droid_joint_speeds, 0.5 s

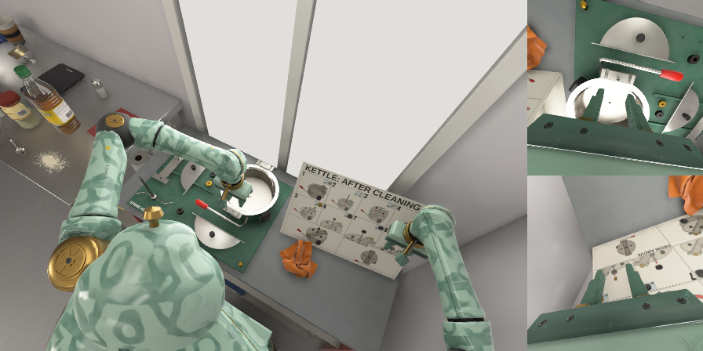R joints 84 56 -73 89 119 -116 70, 531 -357 176, 2 -1 -100, -1 100 -1, 38. L joints 109 37 -113 113 117 -84 98, 439 150 149, 0 -1 -100, 1 100 -1, 38. Torso joints 308. Base. Camera 120 -118 966, 47 24 -85, 50 -87 2

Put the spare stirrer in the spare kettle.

[0.00, 0.00, 0.00, 0.00, 0.00, 0.00, 0.00, 0.66, 0.08, 0.66, -0.02, 0.00, 0.08, -0.19, -0.59, 0.65, 0.000, 0.000, 0.000, 0.000]
